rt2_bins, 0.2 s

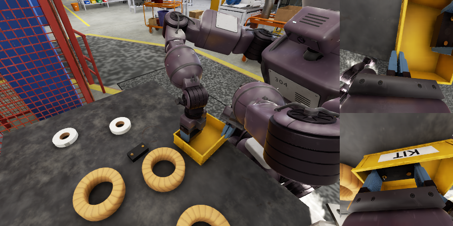R 610 -69 44, -1 0 -100, -93 -36 1, 74. L 495 -1 50, 49 19 -85, 37 -93 0, 3. Camera 837 302 538, -25 -70 -67, -93 36 -3

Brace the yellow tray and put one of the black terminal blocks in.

0 128 128 119 128 128 128 80 128 128 128 128 128 128 254
